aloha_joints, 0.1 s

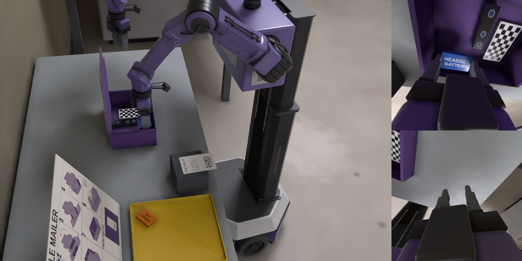R joints 133 56 43 108 -45 -89 38, 482 -289 183, 0 0 -100, 48 -88 0, 40. L joints 133 -9 23 101 -10 -39 42, 465 65 65, 0 0 -100, -13 -99 0, 69. Torso joints 768. Base. Camera 664 1267 1147, -23 -69 -68, -95 30 2
[2.317, -0.158, 0.404, 1.761, -0.168, -0.688, 0.726, 0.74, 2.324, 0.983, 0.747, 1.891, -0.781, -1.559, 0.657, 0.43, 0.768, 0.000, 0.000, 0.000]

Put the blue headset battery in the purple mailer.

[2.211, -0.208, 0.361, 1.722, -0.205, -0.587, 0.709, 0.67, 2.326, 0.985, 0.747, 1.894, -0.781, -1.560, 0.659, 0.43, 0.768, 0.000, 0.000, 0.001]
